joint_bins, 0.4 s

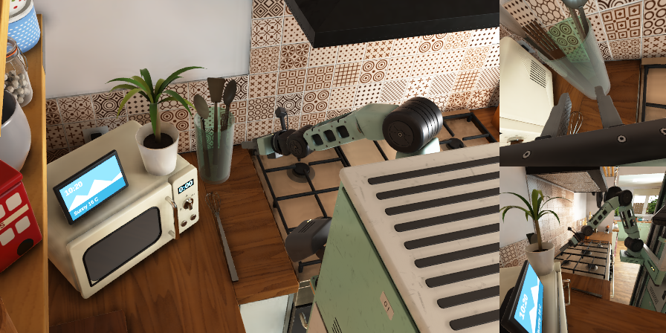R joints -22 20 11 116 1 -12 11, 745 200 236, 69 46 -56, 41 -88 -23, 35. Torso joints 719. Camera -423 565 1355, 68 -21 -71, -26 -97 4

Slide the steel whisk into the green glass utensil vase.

85 132 96 119 156 182 139 82 128
